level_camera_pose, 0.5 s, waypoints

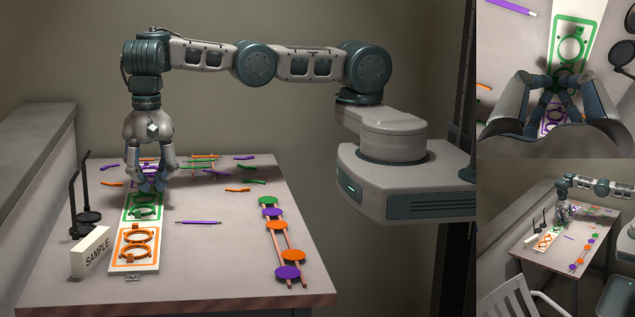R -184 446 1226, 1 100 0, -85 1 52, 23, tips 0 -21 157, 21 0 157, 0 20 157, -21 0 157. Base. Camera 494, 0 31 95, 100 0 0
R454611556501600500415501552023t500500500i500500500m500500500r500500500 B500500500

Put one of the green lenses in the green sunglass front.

R450611554500600500411500546008t500502499i496500498m500496499r504500499
